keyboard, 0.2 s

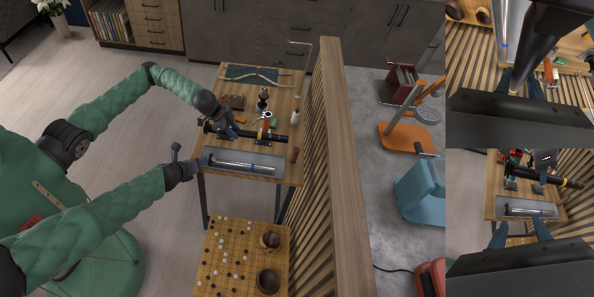R -91 844 608, 42 57 71, 87 -48 -13, 50. L 57 864 774, 59 81 0, 18 -12 98, 31. Camera 1051, 0 78 62, 100 0 0

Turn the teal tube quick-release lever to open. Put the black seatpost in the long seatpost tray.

L> d1 f51 w2 q1 x31
